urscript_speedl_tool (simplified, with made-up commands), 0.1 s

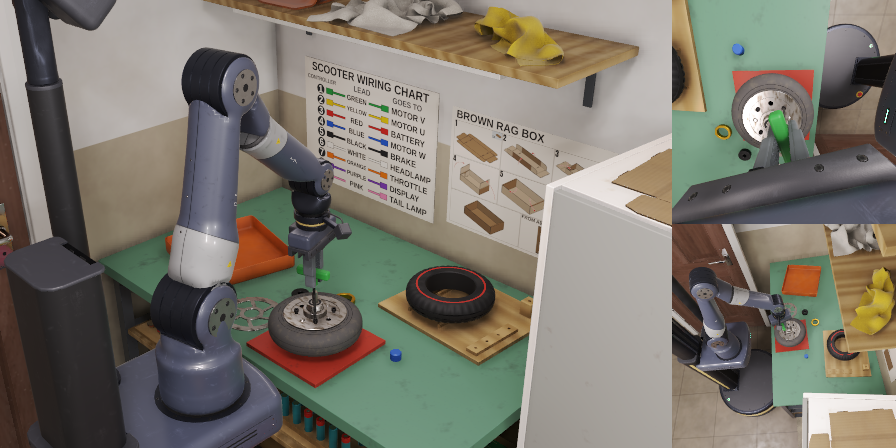R -52 869 1467, 0 100 1, -47 1 -88, 15. Base. Camera 1060, 0 45 89, 100 1 0

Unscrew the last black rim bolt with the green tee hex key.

speedl(in_tool([0.006, -0.001, -0.001, 0.01, 0.06, 2.18]), a=5)
rq_move(255)
set_base([0.000, 0.000, 0.00])
